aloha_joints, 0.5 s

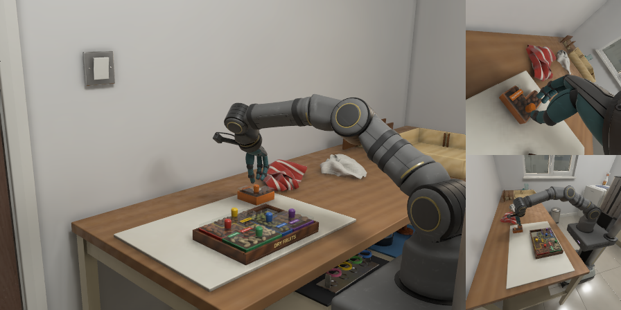R joints 14 54 33 53 -64 83 99, 621 -82 84, 0 0 -100, 17 -99 0, 25, tips 12 20 104, 20 58 105, 6 58 105. Torso joints 448. Base. Camera -282 884 498, 70 -67 -25, -69 -72 1
[0.237, 0.936, 0.577, 0.932, -1.110, 1.455, 1.724, 0.31, 0.012, 0.020, 0.104, 0.020, 0.058, 0.105, 0.006, 0.058, 0.105, 0.448, 0.000, 0.000, 0.000]

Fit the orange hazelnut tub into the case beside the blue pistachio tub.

[0.250, 0.963, 0.589, 0.966, -1.138, 1.423, 1.767, 0.12, 0.012, 0.028, 0.105, 0.020, 0.051, 0.105, 0.006, 0.051, 0.105, 0.448, 0.000, 0.000, 0.000]
